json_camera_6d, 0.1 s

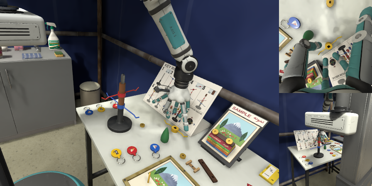R 159 99 772, -11 87 49, 84 -18 51, 45, tips 0 -30 146, 111 -36 131, 18 24 147, -18 25 147, -113 -37 129. Base. Camera 1291, 11 -88 -45
{"arm": {"position": [0.159, 0.099, 0.772], "rotation": [-0.527, -0.463, 0.713, 0.843, -0.180, 0.507], "gripper": 0.045, "thumb": [0.000, -0.030, 0.146], "index": [0.111, -0.036, 0.131], "middle": [0.018, 0.024, 0.147], "ring": [-0.018, 0.025, 0.147], "little": [-0.113, -0.037, 0.129]}, "base": [0.000, 0.000, 0.000]}

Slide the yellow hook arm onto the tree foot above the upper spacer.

{"arm": {"position": [0.179, 0.134, 0.803], "rotation": [-0.559, -0.444, 0.701, 0.827, -0.231, 0.513], "gripper": 0.045, "thumb": [0.000, -0.030, 0.146], "index": [0.114, -0.036, 0.128], "middle": [0.018, 0.024, 0.147], "ring": [-0.018, 0.025, 0.147], "little": [-0.112, -0.037, 0.130]}, "base": [0.000, 0.000, 0.000]}
